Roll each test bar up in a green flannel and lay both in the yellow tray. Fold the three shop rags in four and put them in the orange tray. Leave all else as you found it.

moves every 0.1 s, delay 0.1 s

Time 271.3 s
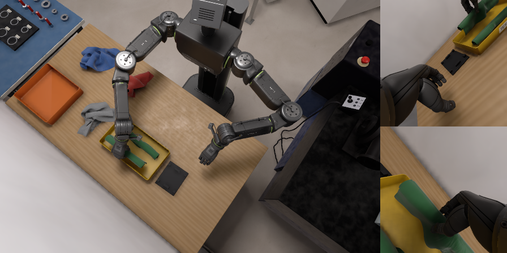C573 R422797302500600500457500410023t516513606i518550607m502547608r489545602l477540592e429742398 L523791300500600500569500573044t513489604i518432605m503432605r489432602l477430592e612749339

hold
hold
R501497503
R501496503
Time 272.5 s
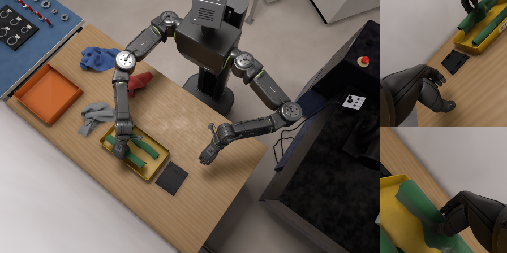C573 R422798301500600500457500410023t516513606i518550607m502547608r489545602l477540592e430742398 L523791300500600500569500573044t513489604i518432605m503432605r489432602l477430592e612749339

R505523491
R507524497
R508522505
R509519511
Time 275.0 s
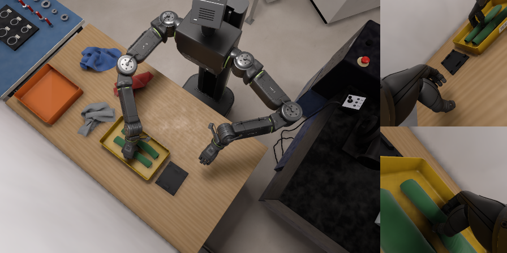C573 R428815305500600500457500410028t514517605i517559607m502558607r489558603l474557594e429749398 L523791300500600500569500573044t513489604i518432605m503432605r489432602l477430592e612749339

Rt498492499i501513496m502512498r501510499l502509499
Rt499496500i500505499m502504499l501506499
Ri500500501l501504499
Ri500498501m500499500
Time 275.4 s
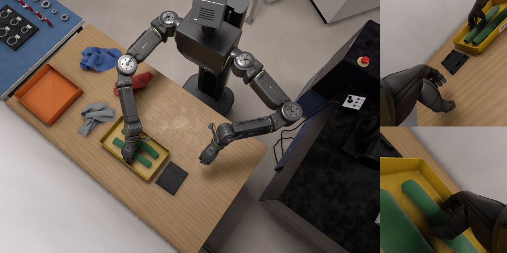C573 R428815305500600500457500410046t512510604i518570605m504568605r489568602l477569592e429749398 L523791300500600500569500573044t513489604i518432605m503432605r489432602l477430592e612749339

Rt500501500
Ri500499500
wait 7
R502499504
R503497506
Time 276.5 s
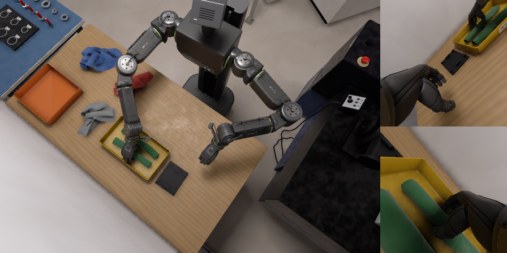C573 R429815305500600500457500410044t512511604i518568605m503568605r490568602l477570592e429748398 L523791300500600500569500573044t513489604i518432605m503432605r489432602l477430592e612749339

R502491505
R501486504
R500483503
R501481503
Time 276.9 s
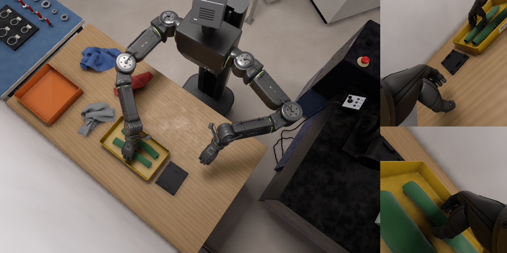C573 R429811306500600500457500410044t512511604i518568605m503568605r490568602l477570592e428746400 L523791300500600500569500573044t513489604i518432605m503432605r489432602l477430592e612749339

R501473503
R502465504
R502458505
R502459505
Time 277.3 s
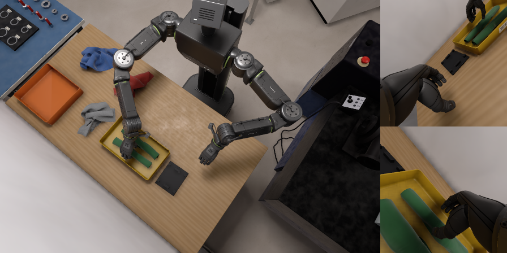C573 R430801307500600500457500410044t512511604i518568605m503568605r490568602l477570592e426740401 L523791300500600500569500573044t513489604i518432605m503432605r489432602l477430592e612749339

R501470504
hold
hold
hold
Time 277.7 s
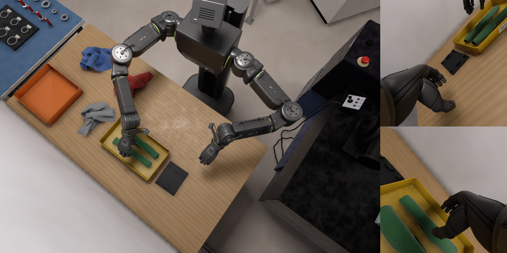C573 R430793307500600500457500410044t512511604i518568605m503568605r490568602l477570592e426736403 L523791300500600500569500573044t513489604i518432605m503432605r489432602l477430592e612749339

hold
hold
B498498500
B492491500
B483482500
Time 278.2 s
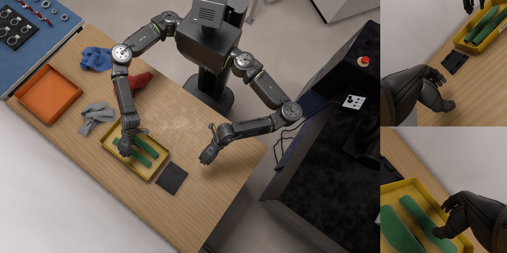C573 R430794308500600500457500410044t512511604i518568605m503568605r490568602l477570592e426736403 L523791301500600500569500573044t513489604i518432605m503432605r489432602l477430592e611749339

B473473500
R499497506 B466465500
B461459500
B458456500
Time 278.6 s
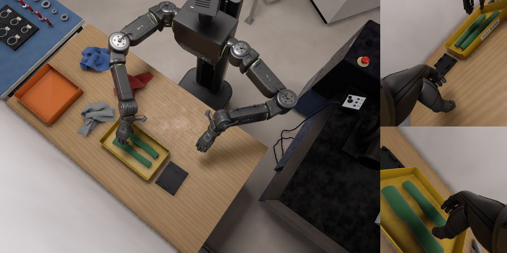C573 R426793326500600500457500410044t512511604i518568605m503568605r490568602l477570592e422736419 L519791319500600500569500573044t513489604i518432605m503432605r489432602l477430592e608749354

B457456501
B459457501
B462460500
B466465500
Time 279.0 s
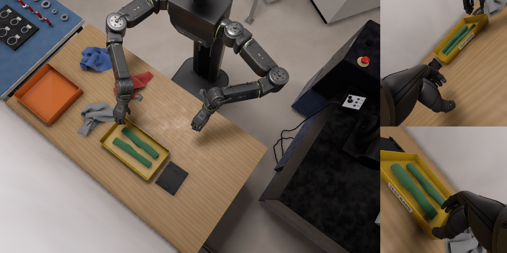C573 R420793352500600500457500410044t512511604i518568605m503568605r490568602l477570592e417736444 L513791345500600500568500573044t513489604i518432605m503432605r489432602l477430592e602749380

B473472500
B481480500
B490490500
hold
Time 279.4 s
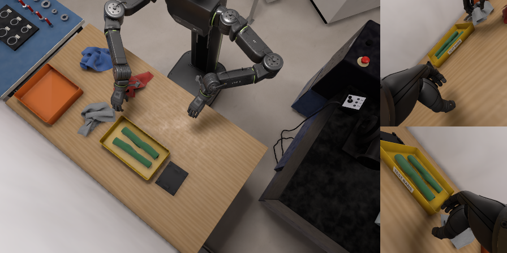C573 R416793368500600500457500410044t512511604i518568605m503568605r490568602l477570592e413736462 L509790361500600499568500573044t513489604i518432605m503432605r489432602l477430592e598749398

hold
hold
hold
hold
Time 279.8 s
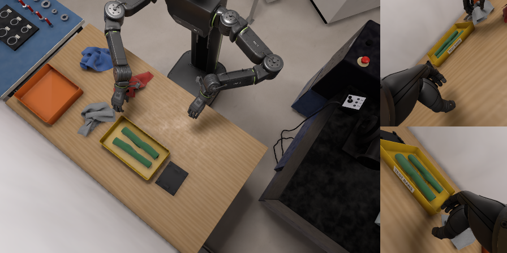C573 R417793366500600500457500410044t512511604i518568605m503568605r490568602l477570592e412736462 L509791359500600500568500573044t513489604i518432605m503432605r489432602l477430592e598749398

hold
hold
R499499502 L498500502m500501500l500499500
R496496509t500505500i500495500m500495500r500495500l500495500 L490500513500501500500t500494500i500506500m500507500r500506500l500504500
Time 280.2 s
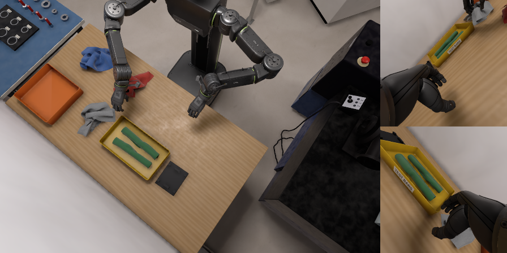C573 R417793367500600500457500410044t512511604i518568605m503568605r490568602l477570592e412736462 L509791360500600500568500573044t513489604i518432605m503432605r489432602l477430592e598749398

R493493517500499500500 L481500524500502500500t500488500i500512500m500512500r500512500l500510500
R490492522t500505500i500495500m500495500r500495500l500495500 L475500532500503500500t500496500i500502500m500501500r500506500l500507500
R490492523500498500500t500504500i500495500m500495500r500495500l500496500 L472501535500504500500t501484496i500508498m500504498r500506500l500507499
R490492523500498500500t500501500i500499500m500499500 L472501535500504500500t500498500i500504500m500504500r500503500l500500499
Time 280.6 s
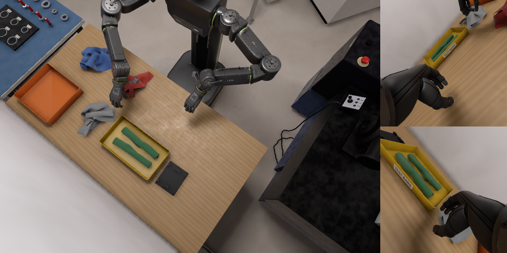C573 R414791373500600500458500409033t513516604i518562606m503562605r490562602l477564592e408734468 L502791369500600500571500571027t513479604i518440605m503439605r489441602l477438592e594750395

R491491522t501509498i500494499m500498499l500498500 L472502534500504500500t500498500m500505500l500504500
R490491523500498499500t500501500i500499500m500499500 L472501534500503500500i500499500m500499500
R490491523t500505499i500496499m500498500 L472501535500503500500t501486496i500507498m500503499e471498485
R490491523500498500500t501511498i500493499m500496500 L472501535500503500500t500500501i500501500m500501500e468499487
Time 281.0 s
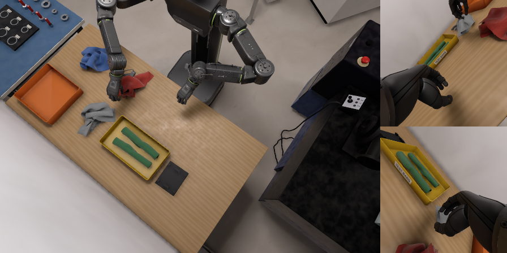C573 R410788380500600500460500408026t513520604i518558605m503560605r490560602l477562592e402731475 L492792380500600500573500568018t513475603i518445605m503443605r489444602l477442592e585750391

R490492523t500499500i500501500m500500501 L472502535500504500500t500496499i500503500m500502500e467498486
R490491523500498500500m500501500 L472502534t499507502i500497501m500500501e465495487
R490492523 L472502534500504500500e462488489
R490491522500498499500 L472501534500504500500e461481490
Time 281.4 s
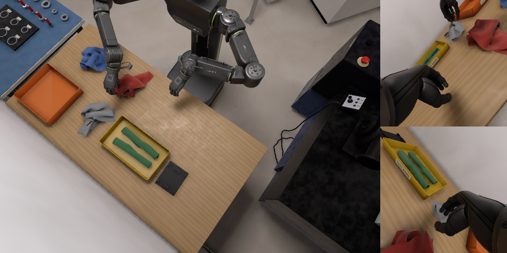C573 R407785388500600499462499407026t513521604i518559605m503559605r490560602l477562592e398730483 L482793392500600499576500565017t513475604i518445605m503444605r489444602l477442592e573748386

R490492522t500498501 L472502534e459476492
R489494521501498500500 L472506533501503500500e456475495
R488497519501498500500 L472511531e452477498
R488498517 L472513529e452481500
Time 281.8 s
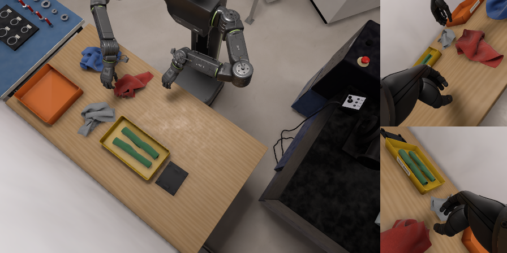C573 R403784395500600500464500407028t513519605i518559605m503560605r490560602l477562592e395729490 L472795403500600500578500562019t512477604i518444605m503444606r489444602l477442592e558740384

R487499517500498500500 L472515529500501500500e450483503
R488499517 L472515529e449487506
R487499517500498500500 L472515529500501501500e450494508
R488499517 L471514529500502501500e452493510
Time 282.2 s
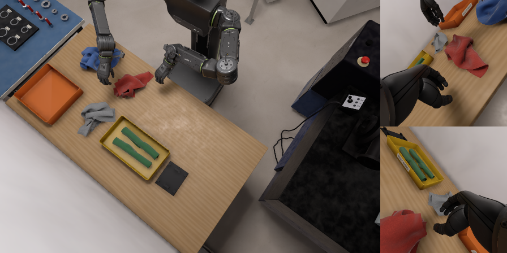C573 R398783400500600500466500406028t513519605i518559605m503560605r490560602l477562592e392730497 L462801413501600500579499561019t512477604i518444605m503444606r489444602l477442592e540735385

R488500516500498500500 L472515529e453497512
R488500516 L472515529e455502513
R488499516500498500500 L474514527500501500500e458502515
R492499511 L482509519e470501512
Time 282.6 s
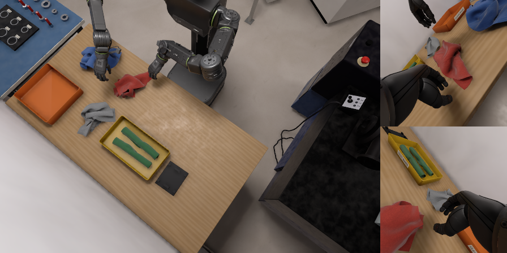C573 R393784406500600499468500405028t513519605i518559605m503560605r490560602l477562592e391731503 L451806423501600500580499560019t512477604i518444605m503444606r489444602l477442592e524735390

R497499506 L491504510e485498507
Le496499502
hold
hold
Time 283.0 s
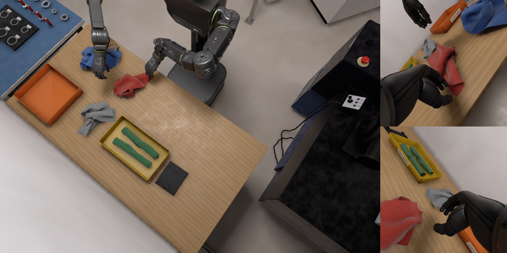C573 R392784407500600500469500405028t513519605i518559605m503560605r490560602l477562592e390731504 L449807425501600500580499560019t512477604i518444605m503444606r489444602l477442592e520734392

hold
hold
hold
R502499499 L502500499
L503500499
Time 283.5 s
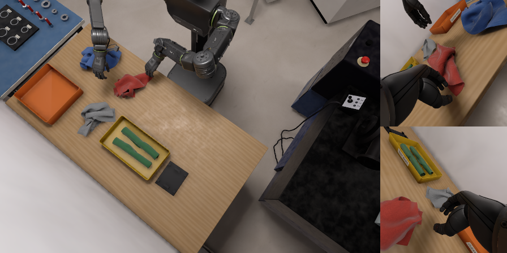C573 R392784407500600500469500405028t513519605i518559605m503560605r490560602l477562592e390731504 L449807425500600500580499560019t512477604i518444605m503444606r489444602l477442592e520734392

hold
hold
hold
L500506498499493502500
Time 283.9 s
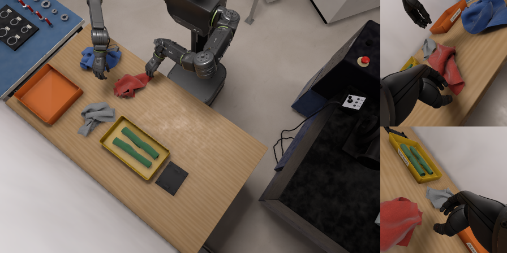C573 R392784407500600500469500405028t513519605i518559605m503560605r490560602l477562592e390731504 L449807425500600500580499560019t512477604i518444605m503444606r489444602l477442592e520734392

L500514495498486503500
L499519493497482503500e482510507
L499520493496481503500e478504511
L498518495497487502500e481503510
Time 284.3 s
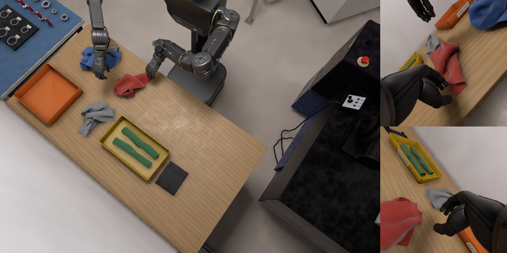C573 R392783407500600500469500405028t513519605i518559605m503560605r490560602l477562592e390731504 L449812423498600498570503571019t512477604i518444605m503444606r489444602l477442592e515737393

L497515498498493501500
L495509500
L494504501
L492501501
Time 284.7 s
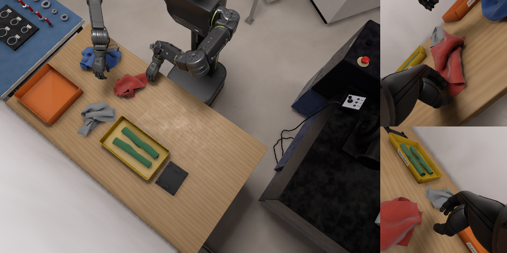C573 R392783407500600500469500405028t513519605i518559605m503560605r490560602l477562592e390731504 L447817422497600496563505577019t512477604i518444605m503444606r489444602l477442592e511739395

L492500502
L495502502
L498504501
L501504500
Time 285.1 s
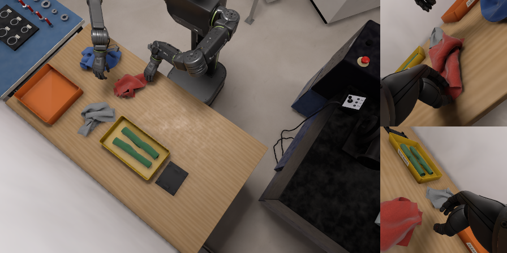C573 R392784407500600500469500405028t513519605i518559605m503560605r490560602l477562592e390731504 L444817422497600496563505577019t512477604i518444605m503444606r489444602l477442592e510740396

hold
hold
L501502500t501501500
hold
hold
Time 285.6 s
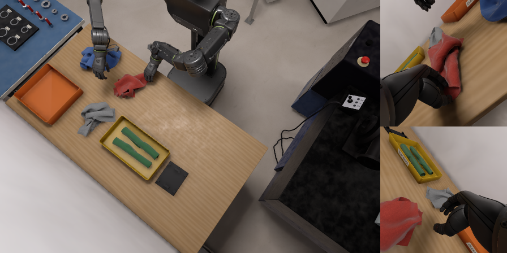C573 R392783407500600500469500405028t513519605i518559605m503560605r490560602l477562592e390731504 L444818422497600496563505577019t512477604i518444605m503444606r489444602l477442592e510740396

L502502501t501496500i500504500m500506499r500505500l500505500
L503502502m500506500
L503502502i500505500r500506500l500505500
L503502502t500497501i500505500m500505500r500506500l500506500
L503502502i500505500m500506500r500506500l500506500e498495502
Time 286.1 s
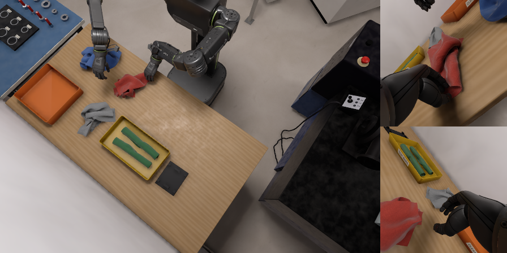C573 R392783407500600500469500405028t513519605i518559605m503560605r490560602l477562592e390731504 L445818423497600496563505577011t512473604i518449605m503450606r489449602l477448592e510741396

L503502502t500497501i500505500r500506500l500506500e496493504
L503502502t500496500i500506500m500506500r500506500l500506500e496491504
L503502502t500495500i500506500m500506500r500506500l500506500e496492504
Lt500495500i500506499m500506500r500506500l500506499e497494503
